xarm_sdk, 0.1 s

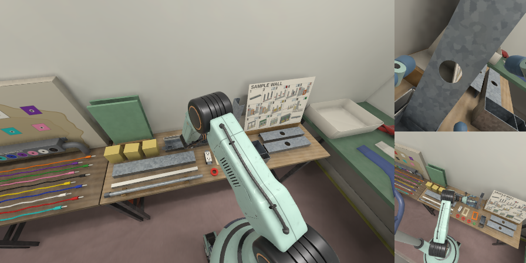R 546 -90 159, 29 -96 -7, -96 -29 0, 104, tips 0 -60 147, 52 30 146, -52 30 147. Base. Head -12 50. Camera 45 194 759, 63 -13 -77, -21 -98 0
arm.set_servo_cartesian([546.5, -89.9, 158.8, -177.4, -86.0, -75.9])
arm.set_gripper_position(623)
arm.move_thumb(0.0, -60.3, 146.5)
arm.move_index(52.0, 30.2, 146.5)
arm.move_middle(-51.7, 30.1, 146.7)
base.move(0.0, 0.0, 0.0)
head.move(-11.9, 50.1)

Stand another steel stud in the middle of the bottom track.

arm.set_servo_cartesian([534.3, -89.4, 159.8, -177.5, -86.0, -75.9])
arm.set_gripper_position(622)
arm.move_thumb(0.0, -59.8, 146.4)
arm.move_index(51.7, 30.8, 146.6)
arm.move_middle(-51.6, 30.6, 146.8)
